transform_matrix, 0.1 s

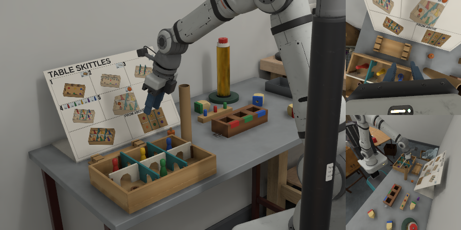R 576 228 161, 30 23 -92, 61 -79 0, 38. Camera -613 614 641, 87 -33 -38, -37 -93 -5
matrix: 0.732 0.610 0.304 0.576 0.564 -0.793 0.231 0.228 0.382 0.002 -0.924 0.161; gripper: 0.038

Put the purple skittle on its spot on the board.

matrix: 0.731 0.603 0.318 0.627 0.554 -0.797 0.238 0.207 0.398 0.002 -0.917 0.167
